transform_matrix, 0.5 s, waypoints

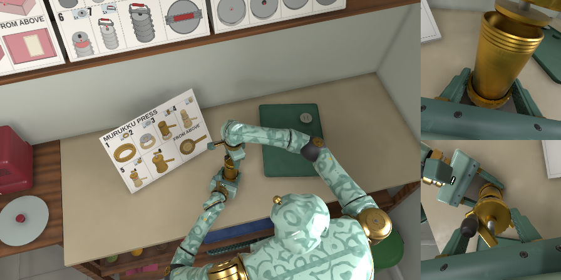R 544 51 148, 0 1 -100, 100 8 0, 65. L 544 55 17, 70 -61 -37, -66 -75 1, 67. Base. Camera -80 314 1467, 48 -14 -86, -33 -94 -3
right matrix: -0.076 0.997 0.000 0.544 0.997 0.076 0.009 0.051 0.009 0.001 -1.000 0.148; gripper: 0.065
left matrix: 0.282 -0.658 0.698 0.544 -0.237 -0.753 -0.614 0.055 0.929 0.008 -0.369 0.017; gripper: 0.067
base: 0.000 0.000 0.000

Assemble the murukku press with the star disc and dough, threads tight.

right matrix: -0.076 0.997 0.003 0.543 0.997 0.076 0.012 0.053 0.012 0.004 -1.000 0.125; gripper: 0.054
left matrix: 0.281 -0.658 0.699 0.544 -0.240 -0.753 -0.613 0.055 0.929 0.004 -0.370 0.018; gripper: 0.056
